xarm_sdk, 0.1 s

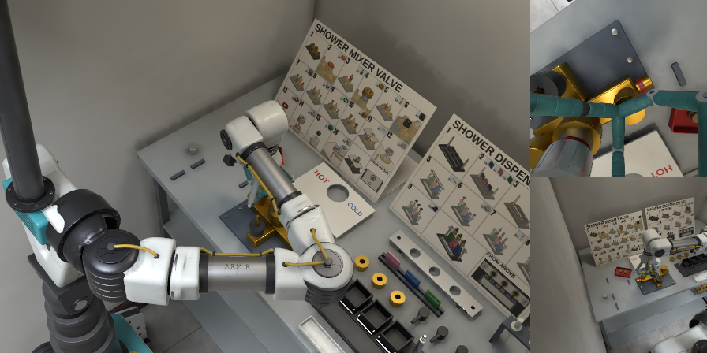R 489 -129 59, 1 1 -100, 89 45 1, 0, tips 0 -5 165, 4 1 166, -4 2 166. Camera -202 -832 1417, 43 44 -79, 75 -66 4
arm.set_servo_cartesian([489.2, -129.1, 58.8, 179.5, -0.1, 116.8])
arm.set_gripper_position(0)
arm.move_thumb(0.0, -4.5, 165.0)
arm.move_index(3.8, 1.5, 165.8)
arm.move_middle(-4.4, 1.9, 165.7)

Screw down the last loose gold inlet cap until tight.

arm.set_servo_cartesian([487.1, -110.0, 52.8, 179.9, -0.1, 117.0])
arm.set_gripper_position(70)
arm.move_thumb(0.0, 9.1, 156.2)
arm.move_index(-15.0, -8.7, 154.1)
arm.move_middle(13.8, -8.2, 153.9)
